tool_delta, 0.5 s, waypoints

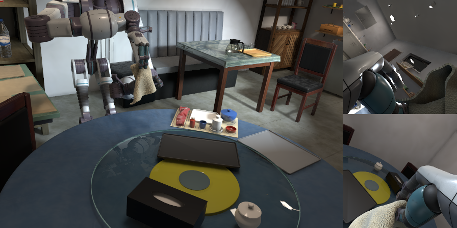R -102 423 1412, 10 95 -28, 31 -30 -90, 3, tips 20 50 152, 31 72 154, 6 73 154. L -39 540 1466, 62 -15 -77, -71 31 -64, 35, tips 22 -31 153, 30 -86 154, 6 -86 155. Base. Camera 794, 4 43 90, 100 -9 0

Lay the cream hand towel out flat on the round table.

R500500500500500500497t504518493i499485494m500492496 L499505500500500500488t500494500i500506500m500507500 B500500500
